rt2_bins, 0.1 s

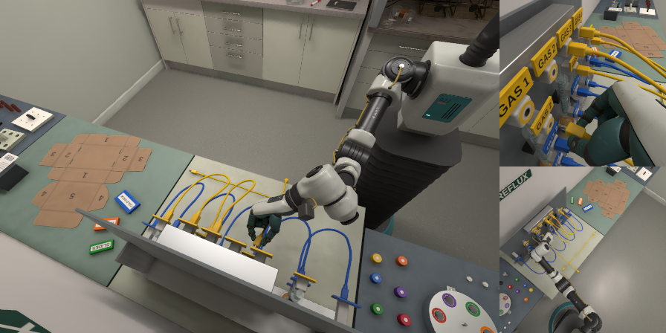R 692 -438 1093, 57 -1 -82, -3 -100 0, 4, tips 18 34 124, 16 60 125, 7 45 62, -10 43 55, -22 42 51. Base. Camera 860 -373 1679, -52 -24 -82, -37 93 -4

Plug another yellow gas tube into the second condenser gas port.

0 128 128 128 128 128 128 255 128 128 128 128 128 128 128 128 128 128 128 128 128 128 128 128 128 128
